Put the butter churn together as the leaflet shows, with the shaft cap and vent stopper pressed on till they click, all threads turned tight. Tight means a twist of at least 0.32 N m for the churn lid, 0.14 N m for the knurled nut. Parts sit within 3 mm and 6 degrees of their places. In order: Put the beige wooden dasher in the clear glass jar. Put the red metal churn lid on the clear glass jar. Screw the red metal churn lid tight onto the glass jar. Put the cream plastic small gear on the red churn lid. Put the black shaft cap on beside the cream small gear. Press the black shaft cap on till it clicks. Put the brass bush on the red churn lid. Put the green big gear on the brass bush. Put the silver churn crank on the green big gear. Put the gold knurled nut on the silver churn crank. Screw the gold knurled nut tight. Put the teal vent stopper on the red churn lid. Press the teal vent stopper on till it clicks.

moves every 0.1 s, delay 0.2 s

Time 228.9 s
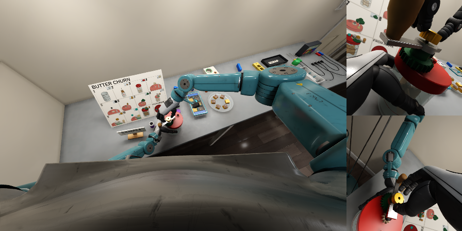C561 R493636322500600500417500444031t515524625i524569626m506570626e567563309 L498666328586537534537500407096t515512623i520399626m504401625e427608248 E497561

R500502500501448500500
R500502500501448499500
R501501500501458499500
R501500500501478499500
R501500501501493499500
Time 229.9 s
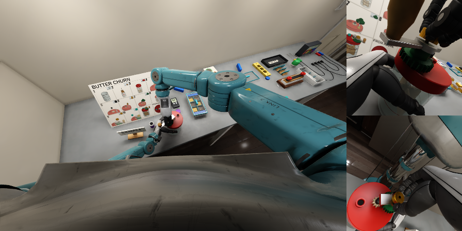C561 R493637322500600500509500400030t515524625i524569626m506570626e537563305 L498666328586537534537500407096t515512623i520399626m504401625e427608248 E497561

Rt500501499i500496499m500499499
Rt501507498i499494498m500496498
R501501501500504500500t502514496i498491497m500493497
R501501501500522500500t502518495i498489497m500492497
R501500501500541500500m500492497
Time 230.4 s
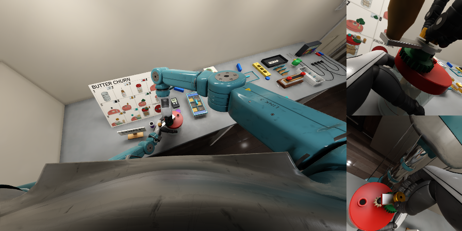C561 R493637323500600500507500400021t515529624i524565626m506565625e537563305 L498666328586537534537500407096t515513622i521398625m504402626e427608248 E497561

R501500501500551501500t502516495
R500500501500553501500
R500500501500553500500
R500500501500552500500
R500500501500549501500e545498494
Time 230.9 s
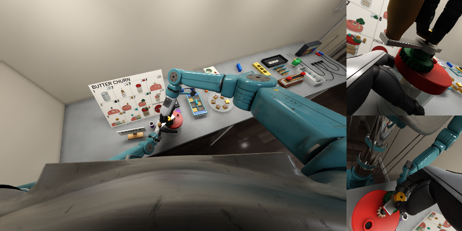C561 R494637323501600500429501429020t514530624i524564626m506565625e565568307 L498666328586537534537500407096t515513622i521398625m504402626e427608248 E497561

R500500502501546501500
R500500502501543501500
R500500501500541501500e521504491
R500500501500539501500
R499500501500541501500
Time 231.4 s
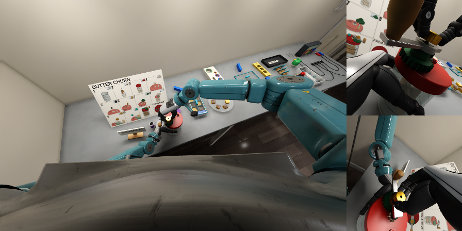C561 R494637323501600500400501504019t515530624i524564626m506564625e583567304 L498667329587537534537500407096t515513622i521398625m504402626e427608248 E497561

R499500501500544500500
R500500502501547500500
R500500502501550500500
R500500502501552500500t503517495i498490497m500494498
R500500502501552500500
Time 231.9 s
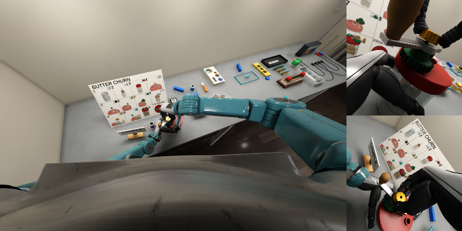C561 R493637323500600499435501576020t514529624i524563626m506564625e582583294 L498667329586537534537500407096t515513622i521398625m504402626e427608248 E497561

R500500502501552500500e457524486
R500500502501552499500
R500500502501552499500
R500500502500552499500t504517495i498492497m500495498e448508487
R501500501500539499500t502508498i499496499m500498499
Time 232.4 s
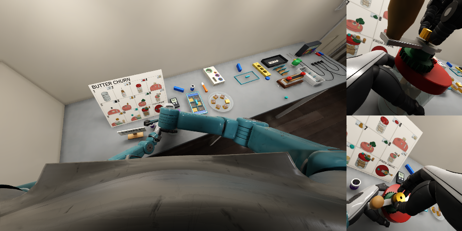C561 R494637323499600500525501597020t514528624i524562626m506563625e559596284 L498666329587537534537500407096t515513622i521398625m504402626e427608248 E497561

R500499501501518499500t501500500i500501500m500501500
R500499501500505499500t500499500
R500498501t501499500i500502500m500502500
R499498501500486500500t501500500i500503500m500503500
R499498501500465500500t501499500i500504500m500504500
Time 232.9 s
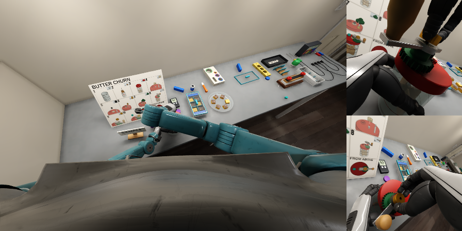C561 R494636323500600500556500583025t514524625i524564626m506565625e549596282 L498666328587537534537500407096t515513622i521398625m504402626e427608248 E497561

R501499500500452500500t501498499i500504500e549491515
R501499499500448500500t500498499
R500499499499447500500
R499499499499447500500e546476516
R500499499499447500500t500501500i500502500m500501500
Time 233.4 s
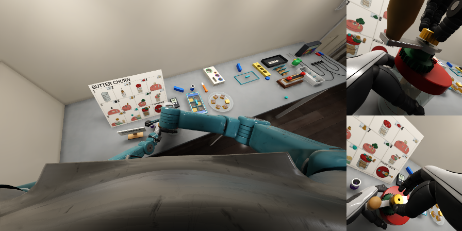C561 R493636323500600500482500598031t515522624i524568626m506568625e571591289 L498667328586537534537500407096t515513622i521398625m504402626e427608248 E497561

R500500499499447501500t500502501
R500500499499449501500i500501500
R500500499499451501500e511461524
R500499500499454501500
R500499502500458501500
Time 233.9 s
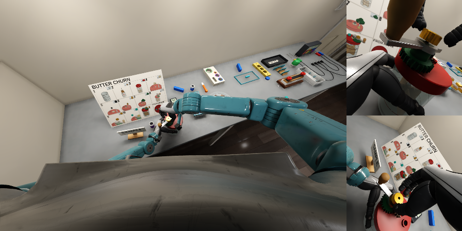C561 R493636322501600500409501542031t515524625i524570626m506569625e585574299 L498666328586537534537500407096t515513622i521398625m504402626e427608248 E497561

R500499502500461500500
R500499501499460500500
R499500500499458500500
R498500499499456501500
R499500499500452501500
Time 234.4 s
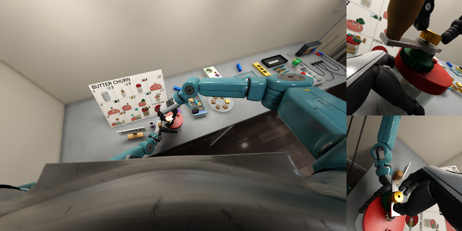C561 R494636323501600500405501468031t515524625i524570626m506569625e577566306 L498666328586537534537500407096t515513622i521398626m504402626e427608248 E497561

R500501500500449501500
R500502500500448500500
R499502500501448499500
R500502500501448499500
R501501501501456499500
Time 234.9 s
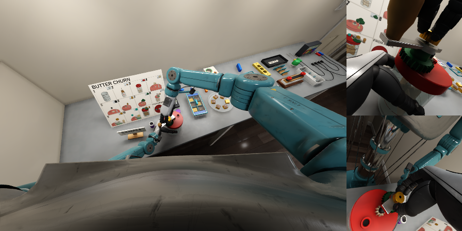C561 R493636323499600500477500403031t515524625i524570626m506569625e551566307 L498666328586537534537500407096t515513622i521398626m504402626e427608247 E497561

R501500501501476499500
R501500501501492499500
hold
hold
hold
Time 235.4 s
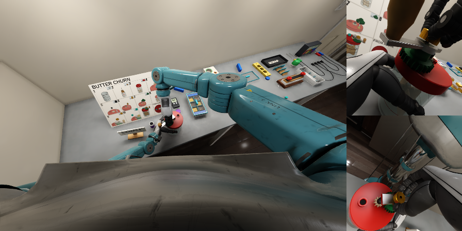C561 R494636323500600500509500400031t515524625i524570626m506569625e537564305 L498666328586537534537500407096t515513622i521398626m504402626e427608248 E497561

R500501500500499500500t500503500i500497500m500499501
R500502500t500506500i500494500m500493501
Rt500506500i500494500m500495500
Rt500506500i500499500m500499500
Rt500503499i499497499m500497499
R500501501500504500500t501509497i499494498m500493497 Lt500484503i499514503m500510500
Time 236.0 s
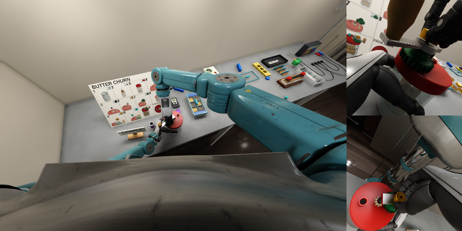C561 R494637323500600500510500400023t515528625i524566626m507566626e536565305 L498666328586537534537500407096t515513622i521398626m504402626e427608248 E497561

R500501500500522500500t501514495i499490497m499490496e525500507
R500501500501541500500t501516495i499490497m499489496
R500500501500551500500t502516495
R500500501500553501500m500491497e560507502
R500500501500553501500
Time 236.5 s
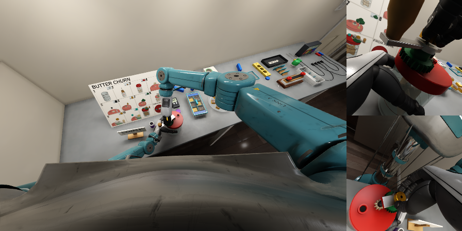C561 R494637323501600501470501405020t514530624i525565625m506565625e553566308 L498666328586537534537500407096t515513622i520398625m504402626e427608248 E497561

R500500501500552501500
R499500501500549501500e545498494 L500500500500499500500
R500500501500546501500
R500500501500543501500
R499500501500541501500e521511488
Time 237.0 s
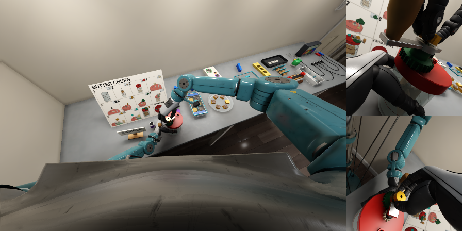C561 R493637323501600500406501467020t515530624i525565625m506565625e578566306 L498666329586537534537500407096t515513622i520398625m504402626e427608248 E497561

R499500501500541501500
R500500500500543500500e510530479
R499500501500546500500
R499500502501549500500
R499500502501551500500
